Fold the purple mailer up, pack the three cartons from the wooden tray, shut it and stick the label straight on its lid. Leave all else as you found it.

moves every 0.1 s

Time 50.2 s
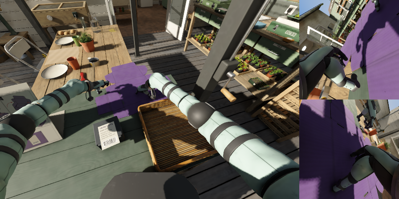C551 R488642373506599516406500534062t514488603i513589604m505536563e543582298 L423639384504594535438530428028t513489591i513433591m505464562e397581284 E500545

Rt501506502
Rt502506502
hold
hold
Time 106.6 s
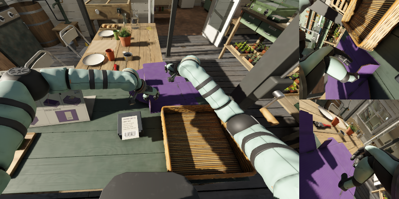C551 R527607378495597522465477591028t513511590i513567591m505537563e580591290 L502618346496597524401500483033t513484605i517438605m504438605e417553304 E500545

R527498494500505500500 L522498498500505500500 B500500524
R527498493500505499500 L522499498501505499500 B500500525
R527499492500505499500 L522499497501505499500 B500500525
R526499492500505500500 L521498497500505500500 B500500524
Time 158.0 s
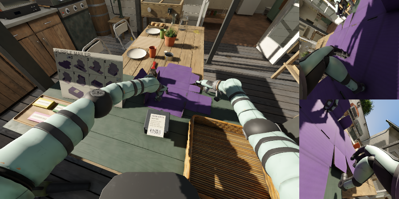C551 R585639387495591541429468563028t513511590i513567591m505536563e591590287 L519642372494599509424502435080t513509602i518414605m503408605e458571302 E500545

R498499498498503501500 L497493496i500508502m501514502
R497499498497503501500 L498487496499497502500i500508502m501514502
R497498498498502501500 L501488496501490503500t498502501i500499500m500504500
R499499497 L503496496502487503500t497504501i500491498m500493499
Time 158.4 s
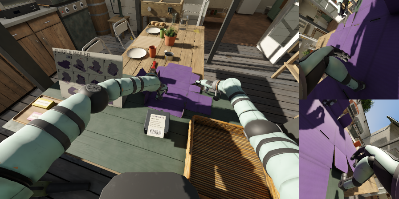C551 R585639386495592538431469566028t513511590i513567591m505536563e592590285 L518639370492599509426500432073t516507603i517422607m504421607e456566303 E500545

R499505497 L502506496i500490497m500490498
R497510498 L500512497i500493498
R494509500 L499512498
R492506501 L498510498500500500500i500498500m499497500
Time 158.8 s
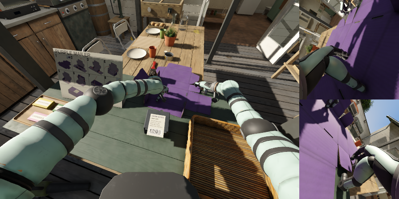C551 R584643387495592539432469566028t513511590i513567591m505536563e589590288 L520641371490599510433501426080t513511603i518412604m504414605e460569302 E500545

R492502502 L497510497m499495501
R492502503
R493502504 Lm500495501
R493501504t501500500
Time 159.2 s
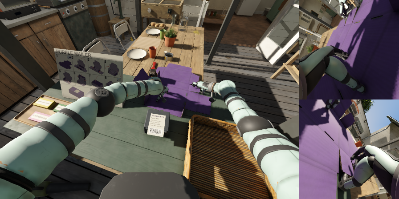C551 R581643389495592539432469566028t512511590i513567591m505536563e587589291 L520642372491599511433502426080t512511603i517411604m503413605e461569303 E500545

R495499503 Lt502500500i501499500m501494501
R497497502 Lm501493501
R499494502 Lm501492501
R499492501 Lm500491501
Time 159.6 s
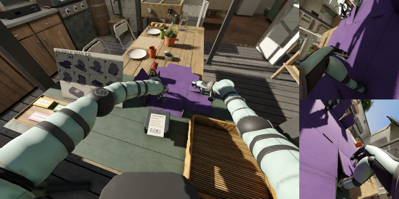C551 R580642389495592538432469566028t513511590i513567591m505536563e587590290 L520642372491599511433503426080t512511603i518411604m504414605e461569303 E500545

R497489501501500501500 Lm500490501
R496488502501499502500 Lt502499500
R495488503501499504500 Lm500489500
R494487504502499505500 Lt502498500m500488499
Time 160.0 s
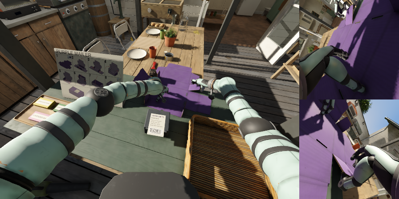C551 R578637390492591540432466565028t513511590i513567591m505536563e589590289 L520642372492599512433503426080t512511603i518410604m504414606e460569303 E500545

R492486505502498504500
R490486505502498504500 Lm500487499
R487486506502499505500t499500500 Lt503497501
R483487507502499505500 Lt503495501
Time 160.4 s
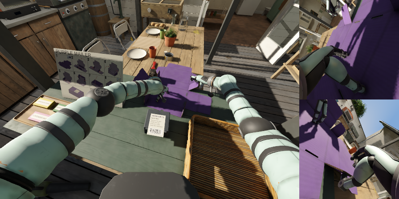C551 R574631391485589543434459563028t513511591i513567591m505536563e589590289 L520642371490599511433501426080t513511602i518410604m503403605e461569303 E500545

R480489508501499504500 Lt503494502i499501500m501499500
R477493509501499502500 Lt503493502m501501500
R474497510502500499500 Lt503492502m501503501
R472501510505501495500 Li500502501m501505501
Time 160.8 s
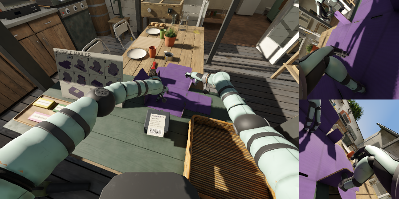C551 R564628395482588544434456561028t512511590i513567591m505536563e584589292 L520642371490599510433501426080t512511602i517410603m503401604e461569302 E500545

R472505510510501491500 Lm502508502
R473510509513502490500t501500500 Lm502509502
R476514508512503490500 Lt504493502i500503501m502511502
R481517506509502491500 Lm502513502
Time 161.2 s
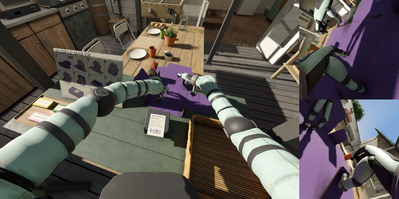C551 R553632399495581559430456556028t513511591i513567591m505536563e577594291 L520642371490599510433500426080t512511602i517410604m503402604e461569302 E500545

R486518504507502493500 Lt504493501m502514502
R491517503505502495500 Lt504494501m501514502
R495514502503501498500 Li501503501m501514502
R496510501502500499500 Lm501514503
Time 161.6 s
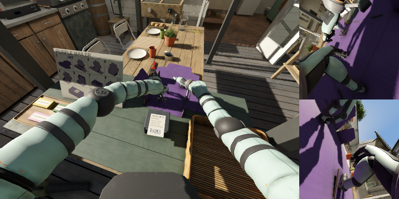C551 R549639401502576565428456553028t512511590i513567591m505536563e570595292 L520642371490599510433501426080t513511602i518410604m504407604e461569302 E500545

R497507500 Lt503495501m501514503
Rt504499500 Lm501514503
Rt505499501 Li500503501
Lt504496501m501514503
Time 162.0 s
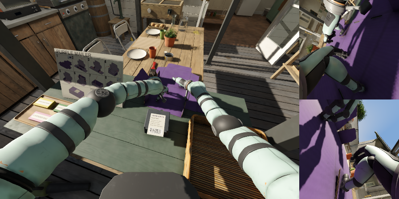C551 R549639402504575566427457553027t510512590i513567591m505536563e568594294 L520642372490599510433501426080t512509602i518411604m504409604e461570303 E500545

Rt506498501
Rt507498501 Li500502500
Li500502500m500513502
Rt508497501 Li500502500
R499505500 Lt505496501i500503501m500513502
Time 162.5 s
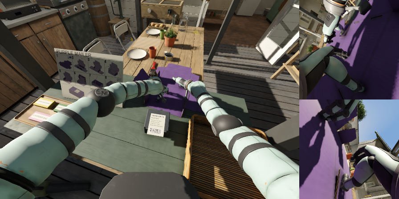C551 R549639402504575566427457553027t510512590i513567591m505536563e568593294 L520642372490599511433502426080t512510602i518413604m504410605e461570303 E500545

R500502500t509497500 Li500504501
R501493499499500502500 Li500505501
R504483498497499504500t509497500 Li500506502
R510473495495498507500e528498495 Li499508502m500512502
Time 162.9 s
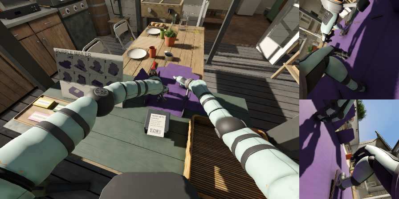C551 R550636401502577564428457554029t518510591i513567591m505536563e572594292 L520641371491599511432502426080t514510602i518415605m504412605e461569303 E500545

R516468493493497510500e531493496 Li499508502m500511502
R520467492490496511500t495501500e527489499 Li499506501m500509502
R526470491490497511500t494501500 Lt502496501i499507501
R535479487492497511500 Lt502496501m500507502
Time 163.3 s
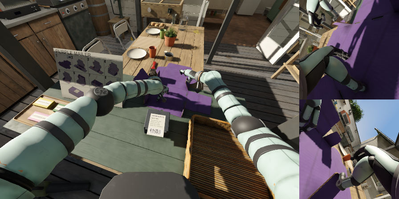C551 R558622397487584553432454557029t516510591i513567591m505536563e585591290 L520641371491599511433502426080t514510603i518416605m503414606e460569303 E500545

R543488482494497511500t497501500 L496510497498499502500i499507502m500506502
R544493477494497510500 Lt501496501i499508502m500505502
R539499472493498507500
R529506465490499502500 Li500507501m501504502
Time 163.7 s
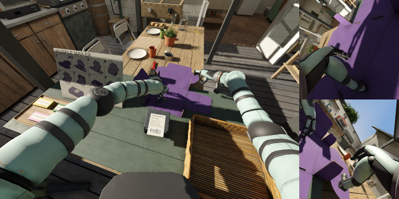C551 R576619387473586544437450559028t513511591i513567591m505536563e596591284 L520641372491599511433503426080t514509603i517417606m503414606e460569303 E500545

R521512460488499498500 Lm501503501
R518515458488499497500 Li500506501m501502501
R517517457488500497500 Lt500497500m500501501
R517518458487500496500e526497469 Lm500501501
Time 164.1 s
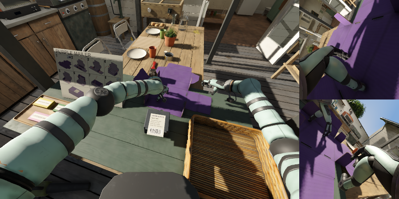C551 R585625368476593529435463566028t513511591i513567591m505536563e609593270 L520641372491599511433502426080t514509603i517417606m504414606e460569303 E500545

R516523463488499495500e520496475 Lt500497500m500500501
R515533474491499494500 Lm501500501
R512533485494500494500 Lm501499501
R506520494497500496500
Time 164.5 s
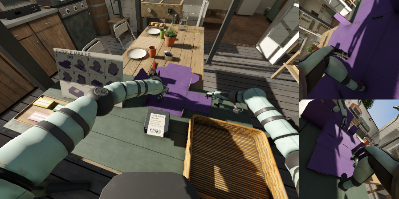C551 R592638355484597516432477570028t513511591i513567591m505536563e614593262 L520641372491599511433502426080t514509603i517417606m503413606e460569303 E500545

R501506499 Lm501498500
Li500507501m500497500
L496510498t499497500
Lm500496500
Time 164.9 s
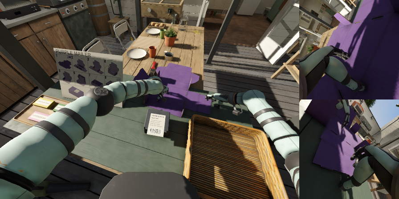C551 R593639355485598516432479570028t513511591i513567591m505536563e614593262 L520641372491599511433502426080t514508603i517416605m504413606e460569303 E500545

hold
Li501508502m500495500
R499500502
Li501509502m500495500
Lm500494500
hold
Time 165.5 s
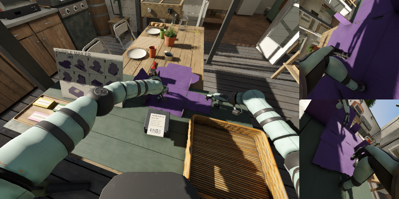C551 R593639355485598516432479570028t513511591i513567591m505536563e613593262 L520641372491599511433502425080t514508602i517416606m504409606e460569303 E500545

Lt498497500m500497499
Lm500502499
Lm500503500
Lm500503500
hold
Li501508501
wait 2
Li501509502
Li501510502
hold
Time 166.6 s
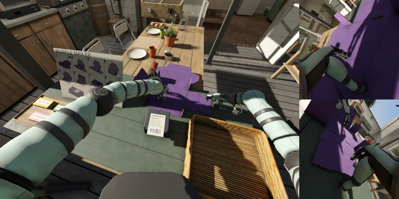C551 R593639355485598516432479570028t513511591i513567591m505536563e613593262 L520641372491599511433502425080t513508602i517416605m504410605e460569303 E500545

hold
L496499498
L496490498e495487505
L497488498t499501501
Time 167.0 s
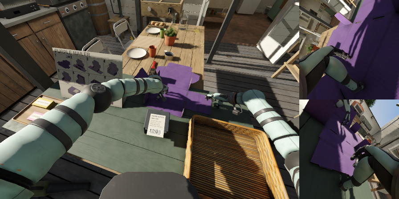C551 R593640354485598515432479570028t513511591i513567591m505536563e613593261 L519640370490599510433501426077t512506602i518423607m504410605e458566303 E500545

R498498497 Lt500503501i500496499
R497504497 L498501495t501503501i499488498
R497510499 L499510496i499487497
R496511500 L499513498t501502500
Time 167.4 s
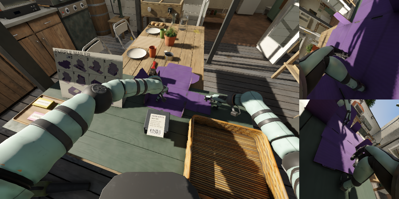C551 R592642354485598515432479570028t513511591i513567591m505536563e612595261 L519641370490599509433500426080t513509603i518414605m504410605e459566303 E500545

R495508501 L498511499i500497499
R493504502 L498509498i500496499
R492503504 L498509498i501496498m500499501
R492503505 Li501496499
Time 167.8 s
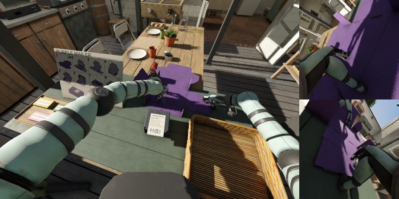C551 R590644356486598516432479570028t512511591i513567591m505536563e611596264 L520642372490599511433502426080t512510603i517412604m503411604e460569303 E500545

R492502504
R494501503 Li501497499m501499502
R495499503t501501499
R495496503t502502499
